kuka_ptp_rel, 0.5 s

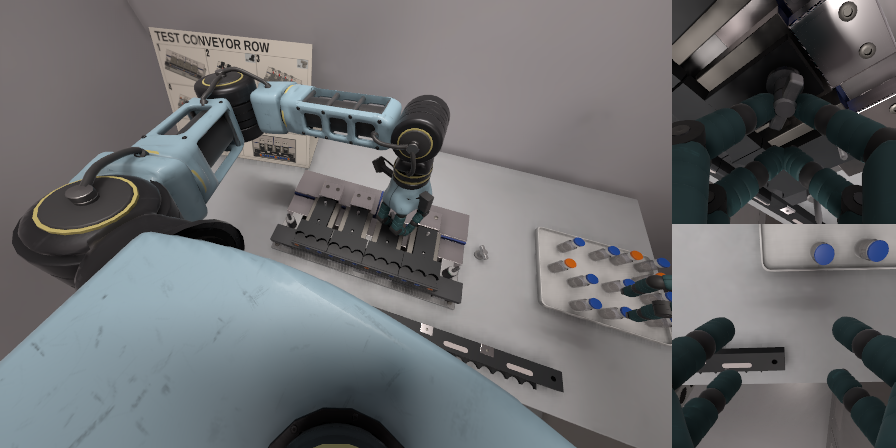R joints 113 87 -103 120 -84 98 -68, 381 -369 195, 0 0 -100, 20 -98 0, 56, tips 19 -36 131, 19 36 131, -19 36 131, -19 -36 131. L joints 74 32 -79 117 -95 88 57, 359 21 116, -9 -18 -98, 90 -43 0, 6, tips 19 12 130, 19 -11 131, -19 -5 130, -19 5 129. Torso joints 690. Base. Camera 106 30 549, 38 23 -90, 52 -86 0

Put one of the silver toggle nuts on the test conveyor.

R: GRIP(56.3)
L: PTP_REL {A1 0.18, A2 -0.17, A3 -0.17, A4 0.03, A5 0.02, A6 0.36, A7 -1.49}
L: GRIP(14.1)
L: SET_thumb({thumb_x 0.2, thumb_y 30.3, thumb_z 14.6})
L: SET_index({index_x 0.0, index_y -41.9, index_z 27.6})
L: SET_middle({middle_x 0.0, middle_y -38.9, middle_z 27.6})
L: SET_ring({ring_x 0.0, ring_y 38.8, ring_z 27.5})
